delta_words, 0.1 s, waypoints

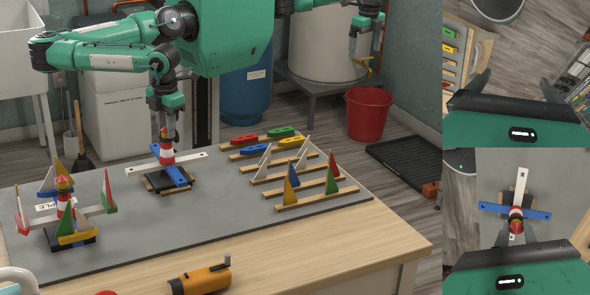R -142 821 1582, 1 100 0, 70 -1 -72, 30. L 471 739 2001, 0 100 1, 78 -1 62, 110. Base. Camera 1833, 0 48 88, 100 -1 0

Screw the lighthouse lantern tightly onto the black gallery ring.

R right 0 tipaway 0 close 29 L right 0 tipaway 0 B500500500
